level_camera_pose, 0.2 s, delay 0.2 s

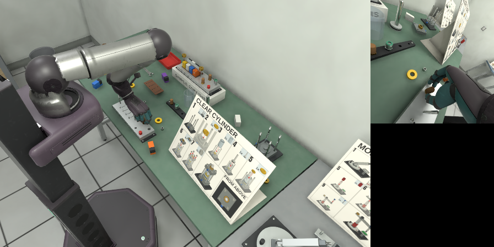R -199 956 869, 3 100 -2, 80 -4 -59, 24, tips 15 27 124, 24 67 125, 7 66 125, -10 41 65, -21 39 59. Base. Camera 1009, 0 75 66, 100 0 0
R450739467503600498580496441024t500500500i500500500m500500500r500500500l500500500 B500500500

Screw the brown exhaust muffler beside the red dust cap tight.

R450739467504600502587496550024r500500501
